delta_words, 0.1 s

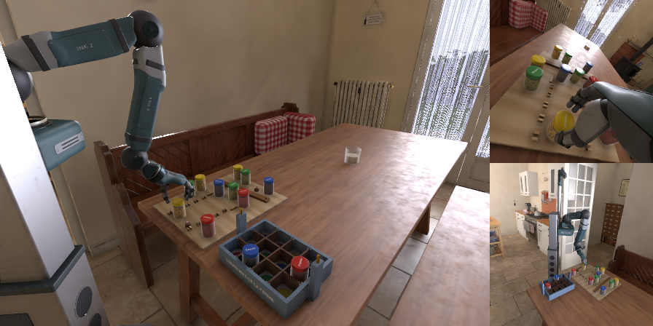R -260 469 796, -8 98 18, 91 0 42, 51, tips 15 14 124, 24 80 126, 6 80 125. Base. Camera 1303, -1 39 92, 100 2 0

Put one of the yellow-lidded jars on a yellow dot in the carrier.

R down 11 close 1t500499500i500500500m500500500 B500500500
